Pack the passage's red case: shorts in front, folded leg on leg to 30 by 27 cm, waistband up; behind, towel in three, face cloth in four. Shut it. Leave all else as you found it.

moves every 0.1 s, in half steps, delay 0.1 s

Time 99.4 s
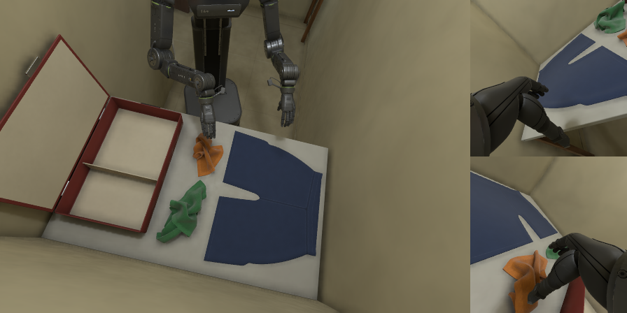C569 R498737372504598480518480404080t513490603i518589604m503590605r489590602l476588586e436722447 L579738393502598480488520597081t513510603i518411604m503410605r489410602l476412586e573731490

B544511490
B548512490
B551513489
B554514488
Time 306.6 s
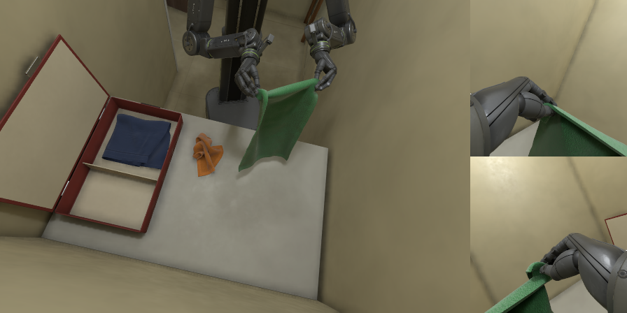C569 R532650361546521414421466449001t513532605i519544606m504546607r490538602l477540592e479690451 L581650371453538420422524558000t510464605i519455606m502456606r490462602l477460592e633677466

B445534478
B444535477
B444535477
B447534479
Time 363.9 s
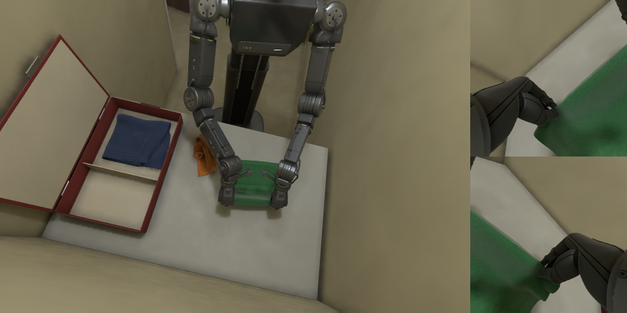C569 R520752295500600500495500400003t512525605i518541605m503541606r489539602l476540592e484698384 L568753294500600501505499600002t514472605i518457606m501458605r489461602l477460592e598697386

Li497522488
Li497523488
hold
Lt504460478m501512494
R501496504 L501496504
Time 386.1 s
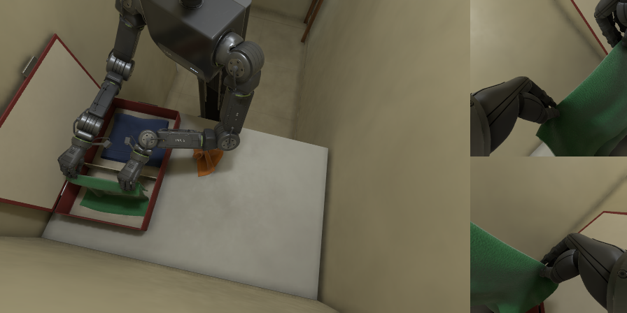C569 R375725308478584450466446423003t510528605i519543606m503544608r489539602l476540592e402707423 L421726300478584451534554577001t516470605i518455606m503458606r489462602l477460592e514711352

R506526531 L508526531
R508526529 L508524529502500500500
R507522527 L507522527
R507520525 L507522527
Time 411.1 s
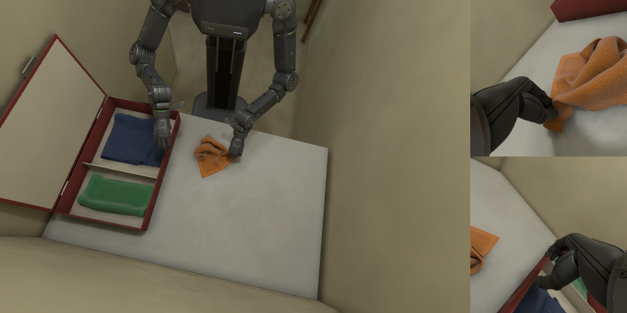C569 R454732350501598483506483402040t513513604i517566606m503566605r489566603l477567592e417715444 L525765354500600499529501596001t513470605i518456606m503456606r489462602l477460591e582721433

L549500478500528502500
L547500477500528502500
L545502477500526500500
L543502478500524500500
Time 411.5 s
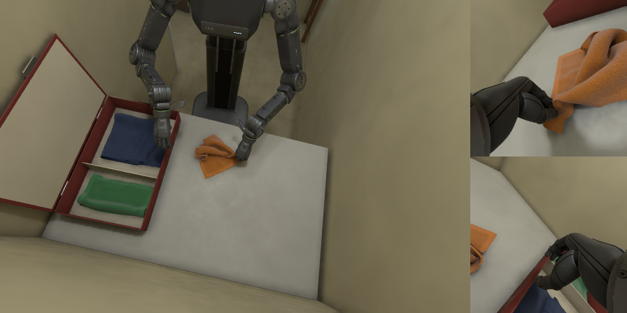C569 R454732350501598483506483402040t513513604i517566606m503566605r489566603l477567592e417715444 L532765350500600499544501590001t513470605i518456606m503456606r489462602l477460591e590716430

L539502480500522500500
L535502483500520500500
L530502484500518500500
L520502490
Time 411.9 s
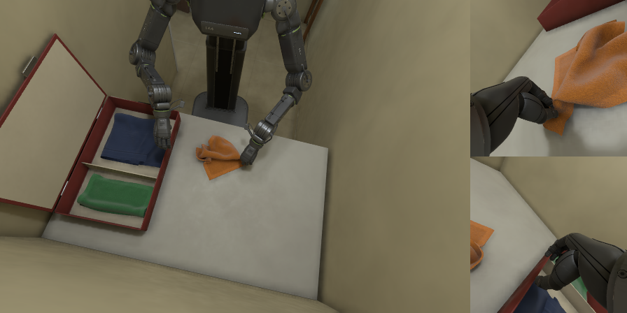C569 R454732350501598483506483402040t513513604i517566606m503566605r489566603l477567592e417715444 L539766346500600499555501583001t514470605i518456606m503456606r489462602l477460591e594712427

hold
hold
hold
hold
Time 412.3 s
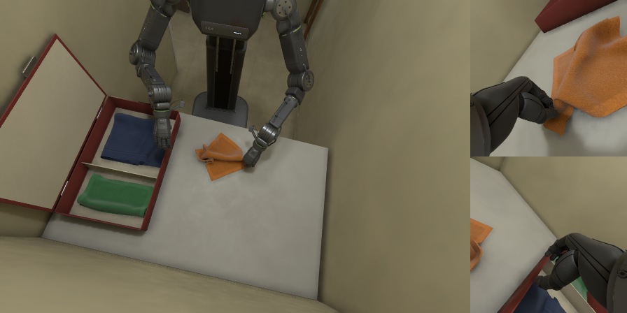C569 R454732350501598483506483402040t513513604i517566606m503566605r489566603l477567592e417715444 L541766345499600499559501580001t514470605i518456606m503456606r489462602l477460591e595710426

hold
hold
L498498502
L496498503
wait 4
B499503497
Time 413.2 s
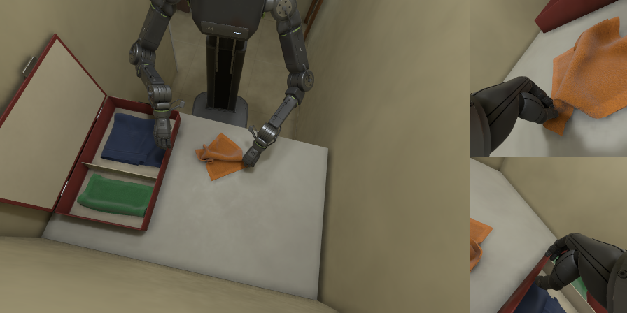C569 R454732350501598483506483402040t513513604i517566606m503566605r489566603l477567592e417715444 L541766345499600499559501580001t514470605i518456606m503456606r489462602l477460591e595711426

B497513489
B494526478
B491540468
B489550460
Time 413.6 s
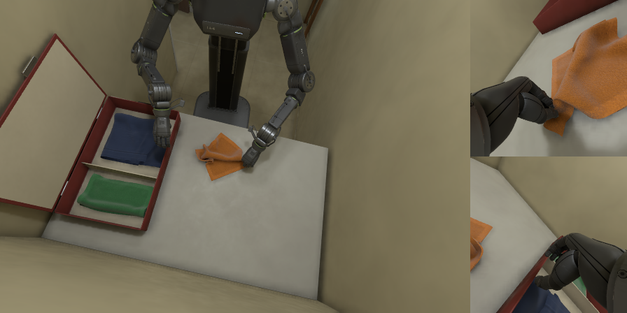C569 R453732353501598483502483402040t513513604i517566606m503566605r489566603l477567592e421715448 L541766345500600499562500578001t514470605i518456606m503456606r489462602l477460591e599711424

B488557454
B488560451
B489559452
B489554455
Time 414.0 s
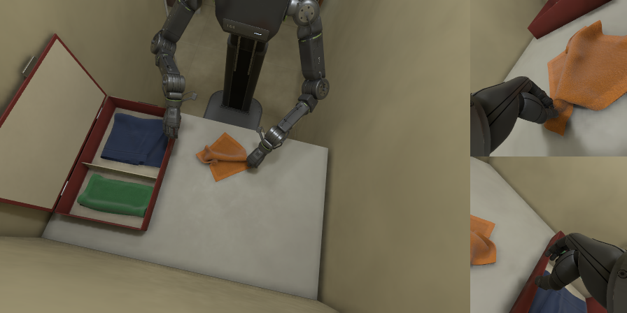C569 R462732364498598483490482402040t513513604i517566606m503566605r489566603l477567592e441715462 L547766344499600499572501570000t514470605i518456606m503457606r489462602l477460591e613711415

B490547461
B492536470
B495523481
B498510492
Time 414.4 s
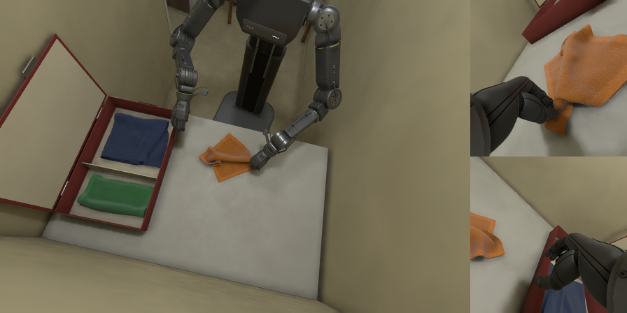C569 R469732372495598483478483404040t513513604i517566606m503566605r489566603l477567592e459715473 L551766342499600500579501561000t514469605i518456606m503457606r489462602l477460591e625711405

hold
hold
hold
hold
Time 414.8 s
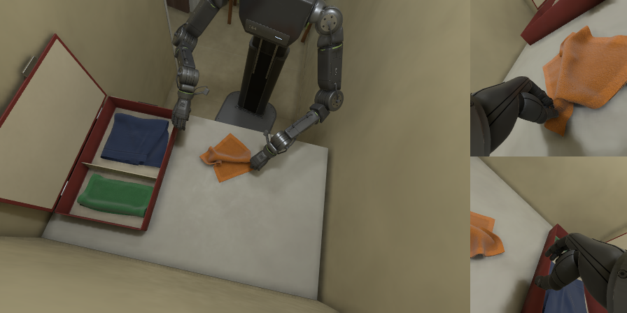C569 R469732373496598483477483404040t513513604i517566606m503566605r489566603l477567592e461715474 L550766342499600500580501560000t514469605i518456606m503457605r489462602l477460591e626711403

hold
hold
hold
hold
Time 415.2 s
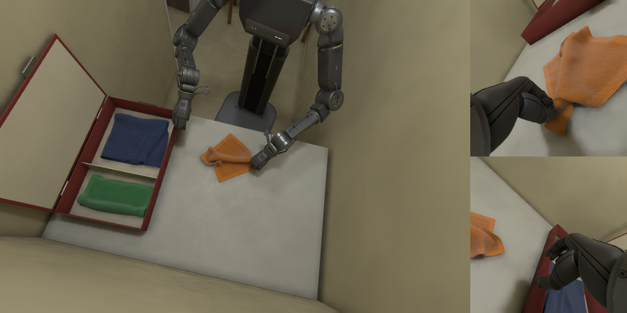C569 R469732373495598483477483404040t513513604i517566606m503566605r489566603l477567592e462715474 L551766342499600500580501560000t514469605i518456606m503457606r489462602l477460591e626711404

R517504503498502500500t500501500i500498500r500497500l500497500
R533510504t500509499i500495499m500498500
R552518504498504500500t500502500i500497500l500498500
R560524505496506501500t500506500i500496500m500498500
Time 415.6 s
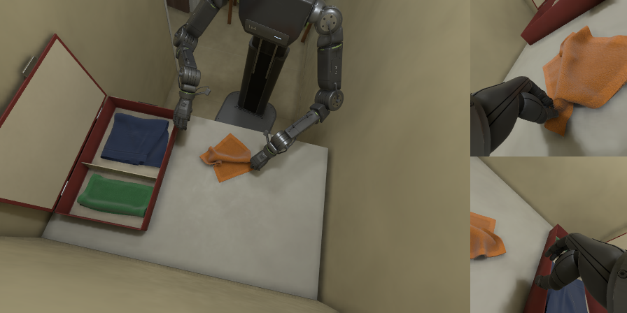C569 R471733373495598483476482405037t513515604i517564605m503565605r489564603l477565592e463716474 L551766342499600500580501560000t514469605i518456606m503457606r489462602l477460591e626711404

R568528505496506501500t501513497i500492499m500495499
R574532506496506501500t500499500i500501500m500498500
R579536507494508501500
R583540509494508501500
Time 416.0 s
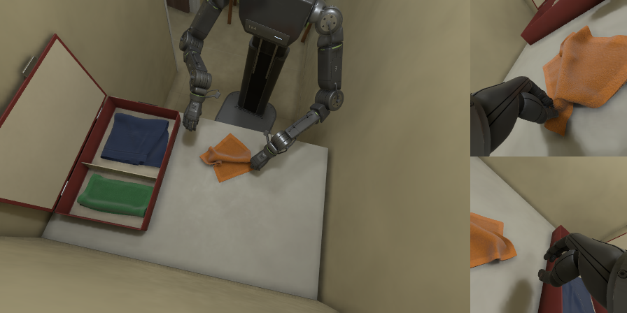C569 R479736373494598481474481406022t513524603i517557605m503562605r489563603l477565592e469720474 L551766342499600500580501560000t514469605i518456606m503457606r489462602l477460591e626711403

R585544508494508501500m500501500
R587546510496508501500
R587550510498510500500
R587550510502510498500
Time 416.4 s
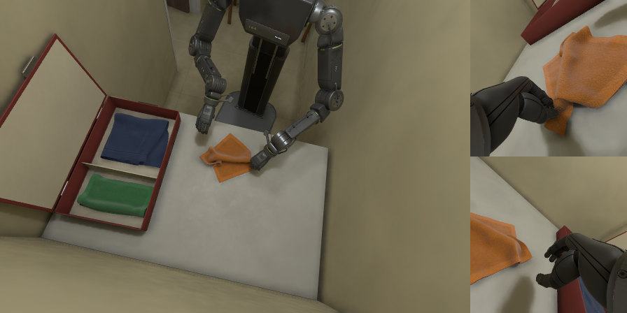C569 R494744374493597479469478408033t513517604i517562605m503562605r489563603l477565592e480725475 L551766342499600500580501560000t514469605i518456606m503457605r489462602l477460591e626711403

R587552510507512497500
R583552511511514494500e568512485
R577552510513514493500
R569552509513514493500
